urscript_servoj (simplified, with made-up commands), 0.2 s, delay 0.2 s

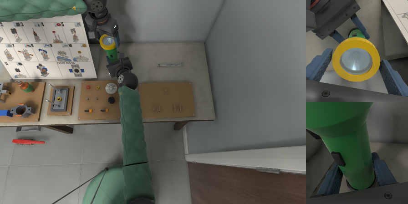R joints 4 -5 -10 81 -137 25 -51, 805 6 50, 81 47 -35, 50 -87 0, 49. L joints 66 22 -92 81 -112 76 -138, 805 6 173, 0 0 -100, 34 94 0, 84. Torso joints 944. Camera 332 -200 789, 31 -1 -95, 5 -100 2
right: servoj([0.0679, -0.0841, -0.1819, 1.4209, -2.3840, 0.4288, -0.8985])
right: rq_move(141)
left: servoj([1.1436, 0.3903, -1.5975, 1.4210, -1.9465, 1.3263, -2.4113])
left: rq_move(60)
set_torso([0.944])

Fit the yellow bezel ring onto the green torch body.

right: servoj([0.0670, -0.0829, -0.1830, 1.4224, -2.3817, 0.4277, -0.8996])
right: rq_move(172)
left: servoj([1.1169, 0.3903, -1.5576, 1.4250, -1.9786, 1.3516, -2.0234])
